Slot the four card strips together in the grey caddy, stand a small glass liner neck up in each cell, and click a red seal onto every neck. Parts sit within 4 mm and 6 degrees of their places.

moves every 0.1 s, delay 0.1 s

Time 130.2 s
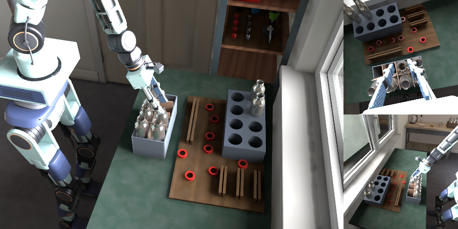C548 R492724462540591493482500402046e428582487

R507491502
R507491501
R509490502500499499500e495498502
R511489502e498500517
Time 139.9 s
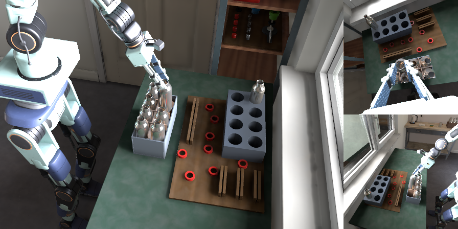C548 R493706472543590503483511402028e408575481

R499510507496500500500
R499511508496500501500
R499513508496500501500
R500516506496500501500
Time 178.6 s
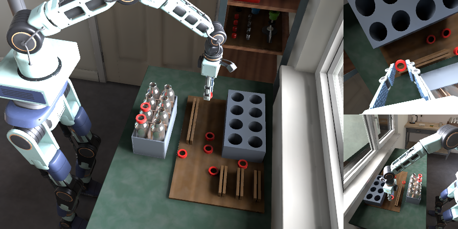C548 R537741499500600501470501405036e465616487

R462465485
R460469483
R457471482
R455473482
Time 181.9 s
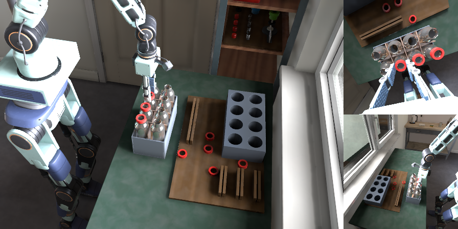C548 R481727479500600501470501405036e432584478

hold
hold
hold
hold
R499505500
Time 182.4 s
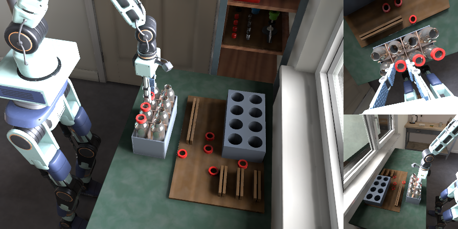C548 R481728479500600501470501405036e432585478

R500501500500500501510
hold
R500500500
hold
hold
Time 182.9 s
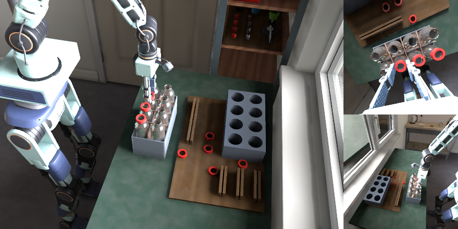C548 R482728479499600501470500405036e432585478

hold
hold
hold
R500499500
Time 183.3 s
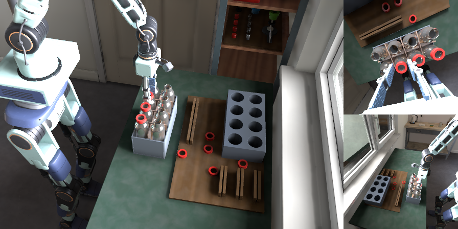C548 R482728479499600501470500405046e432585478

R500492500
R501484500500500500508
R506477499500498500500
R514475496500495500500
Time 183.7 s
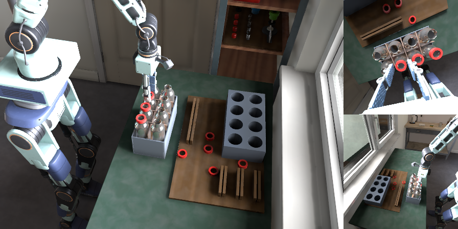C548 R482723479499600501471500404053e428583478

R527483492500490500500
R537495490500486500500
R544506488500483501500
R546513487500482500500
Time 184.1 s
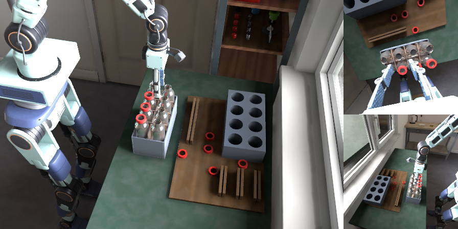C548 R495717476499600501487501401054e435587475

R546518487500482499500
R547520488500482499500
R545523488500483499500e534534484
R544526488500484499500e533538484
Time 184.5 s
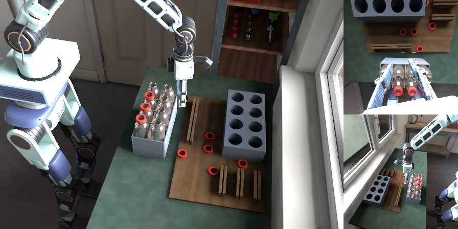C548 R513724471498600501512501401054e447597470

R542530488500484499500
R539534490500485499500
R534539491499487498500
R528541493499490498500
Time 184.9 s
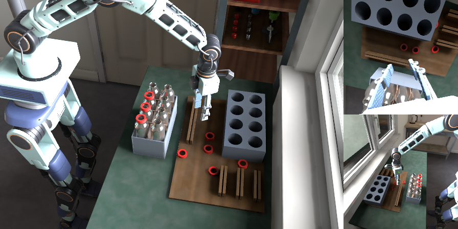C548 R531737466498600502535502406054e462615464

R519539496500493499500
R511534498500496499500
R505525499500498498500
R502516500
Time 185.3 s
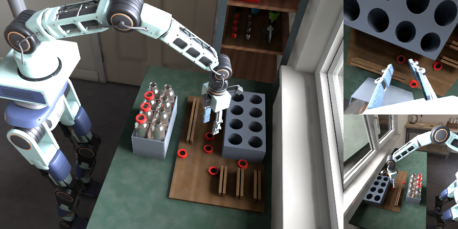C548 R540754463498600501545502411054e470632463

R501510500
R501506501
R500502501
hold
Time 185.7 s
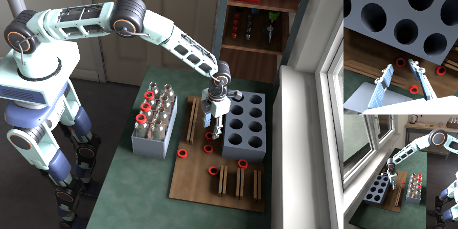C548 R541759463499600501546501411054e471636462

hold
hold
hold
R500506500
R500512500
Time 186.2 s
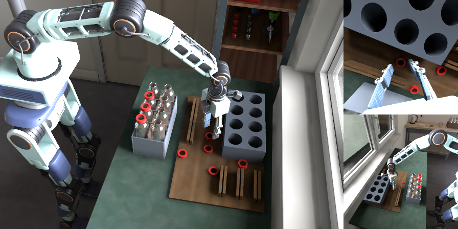C548 R541759463500600501546501411054e471636462

R500517500
R500516500
R500512500
R500508500
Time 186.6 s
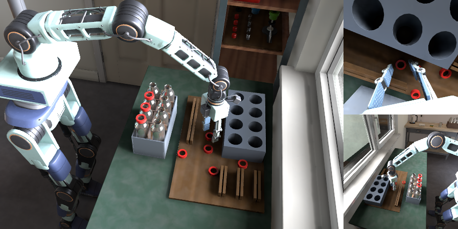C548 R541766463499600501546501411054e473641463

R500504499
hold
R500500500
R500500500500500500460
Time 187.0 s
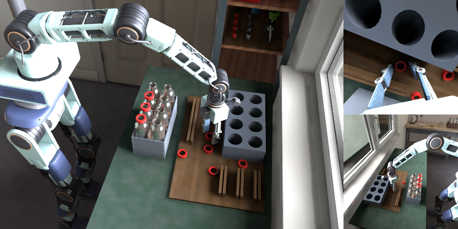C548 R541767463499600501546501411054e473642463

R500500500500500500460
R500500500500500500460
R500500500500500500460
R500500500500500500490
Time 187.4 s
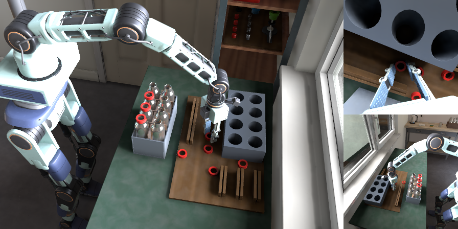C548 R541767463499600501546501411036e473642463

R500500500500500500490
R500500500500500500490
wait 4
R500491500
R500481500
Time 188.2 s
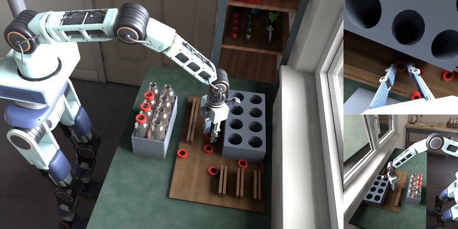C548 R541767463499600501546501411035e473642463

R497469502
R493461504
R487454507
R481454511
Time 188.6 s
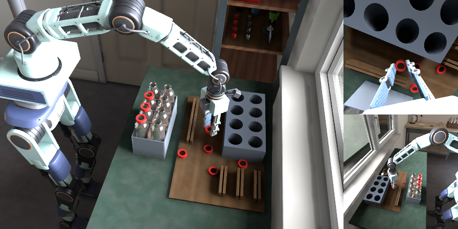C548 R539752464500600501546501411035e468626463

R474457515
R469461518
R466464520
R464468522
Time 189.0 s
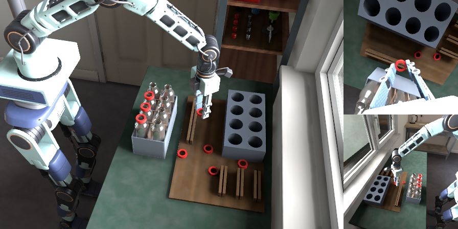C548 R529736470501600501546500411035e459611466

R462471523
R460473522
R460474523
R460475524
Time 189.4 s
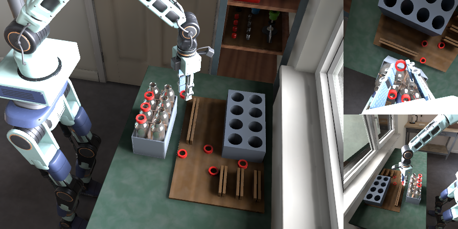C548 R512722479500600501546500411035e445595471

R460477524
R460480523
R465489520
R473498516
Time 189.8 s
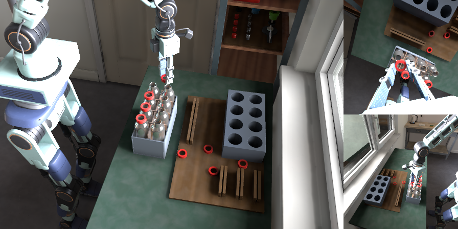C548 R494712489500600500546500411035e429583476

R484505510
R493508505
R498507502
R499505500
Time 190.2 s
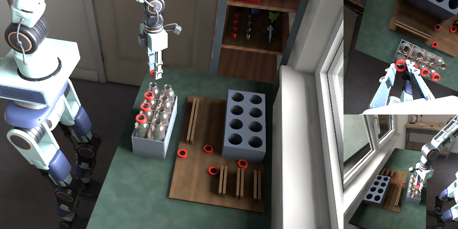C548 R486713494499600501546501411035e426581478

hold
hold
hold
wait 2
R498505500
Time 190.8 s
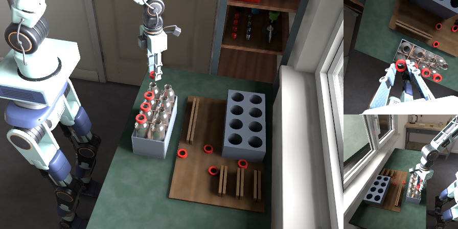C548 R486714494499600501546501411035e426582478

R496511500
R496516499
R497518499
R498517499
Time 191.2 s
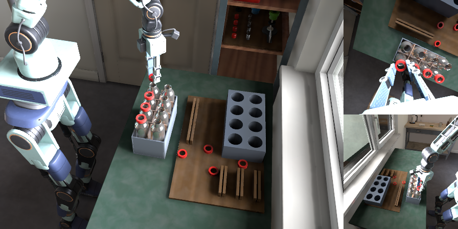C548 R485718494499600501546501411035e428583478

R499515500
R500511500
R500508500
R500507500
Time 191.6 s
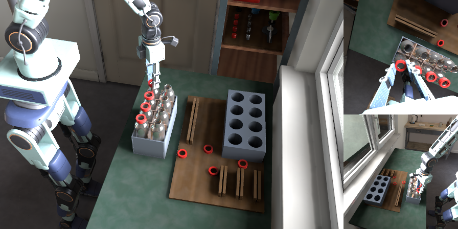C548 R484725494499600501546501411035e433585478

R500507500
R500507500
R500509500
R500511500
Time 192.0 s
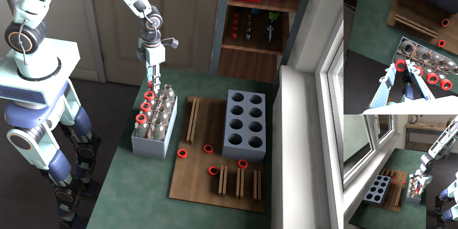C548 R484727494500600501546501411035e434586478

R499513500
hold
hold
hold
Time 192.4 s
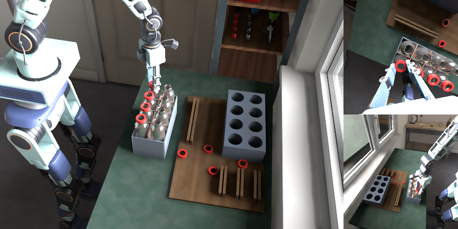C548 R484728494500600501546501411035e435587479

R500504500
R501501500500499501511
R501500500
hold
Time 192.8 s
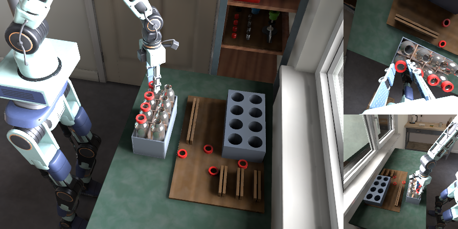C548 R485728494499600501547501412046e435587478

hold
R500498500500501500508
R500492500
R501483499
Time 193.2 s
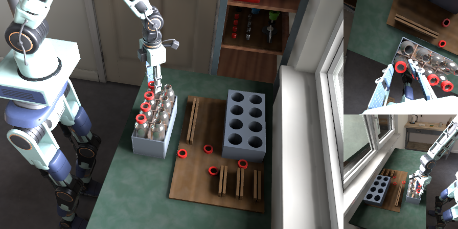C548 R484727494499600501546501411054e435587478

R504474496
R509469493500501500500
R517475485500502500500
R525486478500503500500
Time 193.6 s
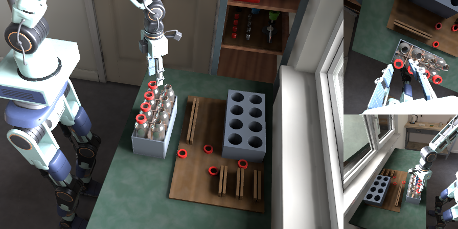C548 R488716492500600501545501411054e428583478

R532501471500505501500
R536511468500505501500
R537519469499505500500
R536523469499505499500
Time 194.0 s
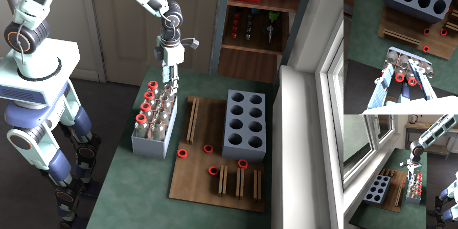C548 R504718477498600501538501408054e439590471

R534525470500505499500
R534526470500505499500
R533527472500505499500
R533528472499505499500
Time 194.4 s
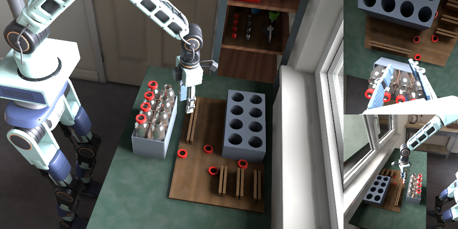C548 R519730464498600501531502405054e453603465

R532530473499504499500
R531533474500504499500
R528536476500504498500
R525537479499504498500
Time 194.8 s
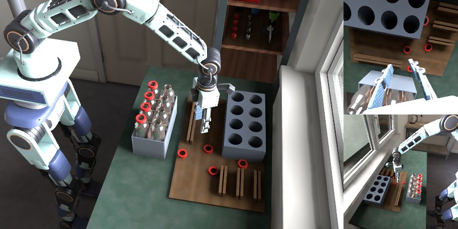C548 R532744453498600501525502403054e464620459

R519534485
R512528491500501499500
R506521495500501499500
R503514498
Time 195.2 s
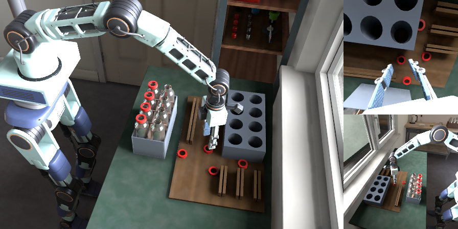C548 R538756448499600501522502402054e469634457

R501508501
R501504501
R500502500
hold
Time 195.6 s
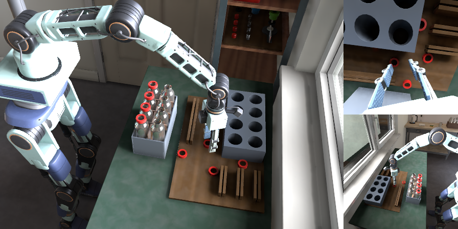C548 R538759448499600501522501402054e469635457

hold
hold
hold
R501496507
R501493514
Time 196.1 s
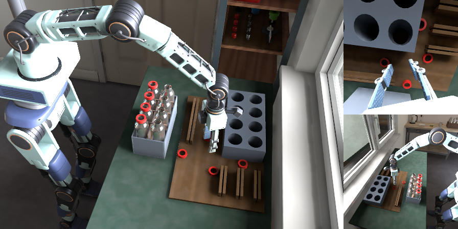C548 R538759448499600501522501402054e469635457

R500493519
R500497520
R501502514
R500506506
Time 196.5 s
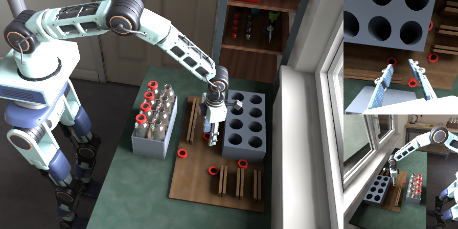C548 R538756455500600501522501402054e470632461

R500506501
R500504500
hold
hold
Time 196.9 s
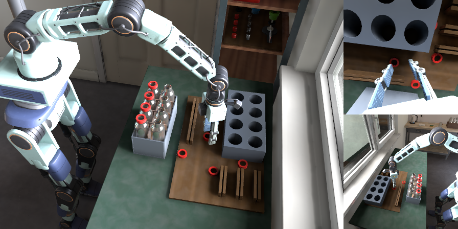C548 R539759457499600501522501402054e470634462

hold
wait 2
R500497505
R500495511
R500496514
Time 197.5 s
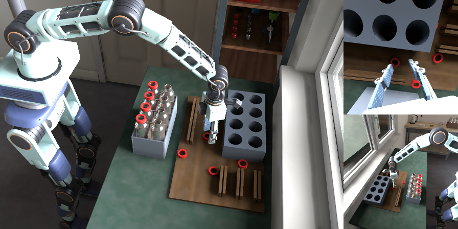C548 R539758459499600501522501402054e470633463

R500499512
R500502508
R500504504
R500504501
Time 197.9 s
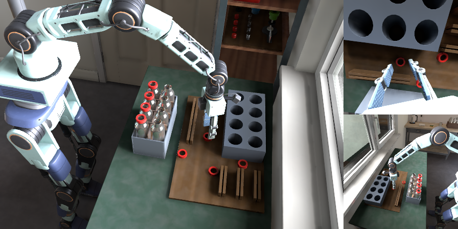C548 R538758463499600501522501402054e471633465

R501503500
hold
hold
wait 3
R500506500
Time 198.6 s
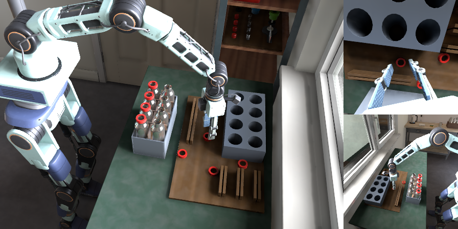C548 R539759463499600501522501402054e471633465

R500512500
R500516500
R500516500
R499513500
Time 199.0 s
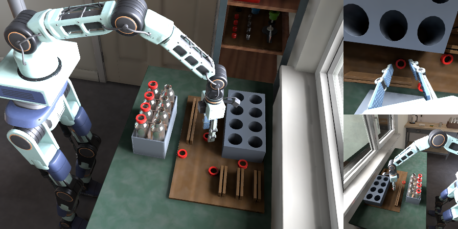C548 R539764463499600501522501402054e472638465

R500508500
R500503500
R500501500
hold
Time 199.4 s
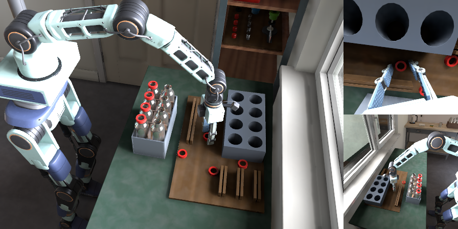C548 R538767463499600501522501402054e473639465

R500500500500500500460
R500500500500500500460
R500500500500500500460
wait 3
R500500500500500500460
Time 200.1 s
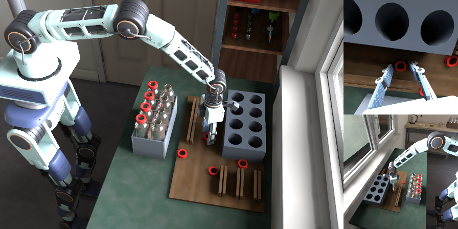C548 R539767463499600501522501402047e473639465

R500500500500500500460
R500500500500500500490
R500500500500500500490
R500500500500500500490
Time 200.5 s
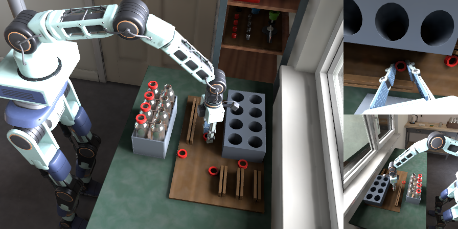C548 R539767463499600501522501402035e473639465

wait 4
R499493500
R496484499
R489474496e490474493
R480468493
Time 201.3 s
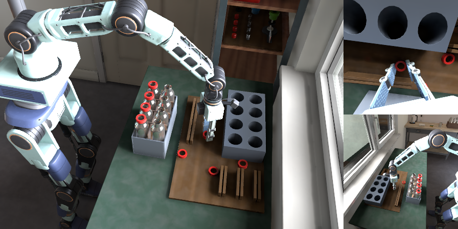C548 R537763462500600501522501402035e472636465

R473464491
R469463491
R468462490
R467462489
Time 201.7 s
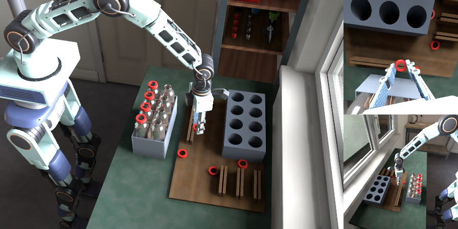C548 R523745458500600501522501402035e460613461

R468463489
R468463489
R467462489
R467462490
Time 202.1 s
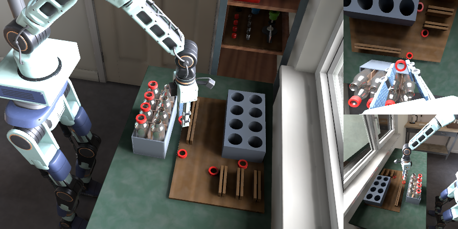C548 R509728453500600501522500402035e445597460

R468464490
R470467490
R474475491
R478484493
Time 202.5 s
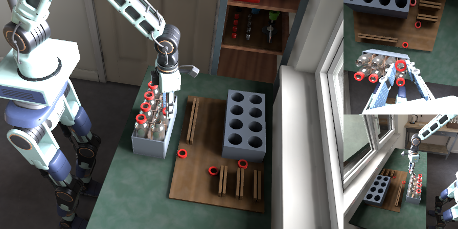C548 R497715449500600501522500402035e433588461

R487495495
R493503497
R497506499
R500504500
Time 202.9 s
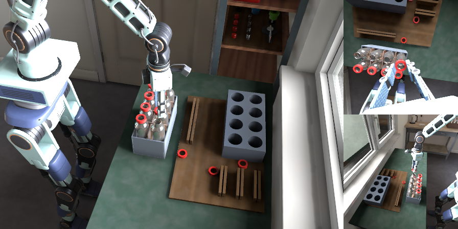C548 R492713448499600501522501402035e428585462

R500502500
hold
R500500500
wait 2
R498505500
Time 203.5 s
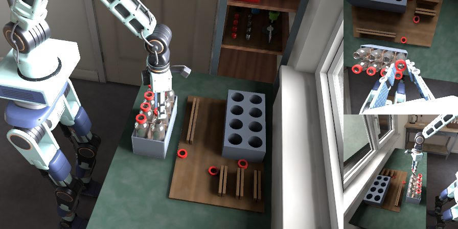C548 R492714448499600501522501402035e428585461

R496511500
R495516500
R496518500
R498517500
